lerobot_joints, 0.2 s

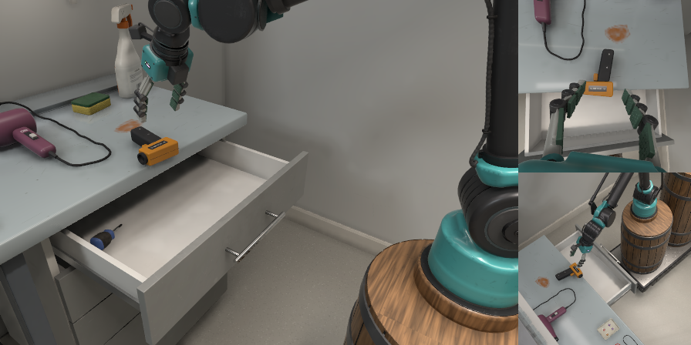R joints -17 16 113 -18 68 -148, 884 85 987, 45 -17 -88, -22 -97 7, 72. Camera 295 626 1299, 44 -73 -52, -84 -54 4
{"j1.pos": -16.7, "j2.pos": 15.8, "j3.pos": 113.4, "j4.pos": -18.3, "j5.pos": 67.5, "j6.pos": -147.6, "grip.pos": 62}

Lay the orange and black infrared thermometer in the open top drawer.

{"j1.pos": -14.1, "j2.pos": 18.6, "j3.pos": 114.3, "j4.pos": -14.5, "j5.pos": 64.6, "j6.pos": -150.9, "grip.pos": 62}
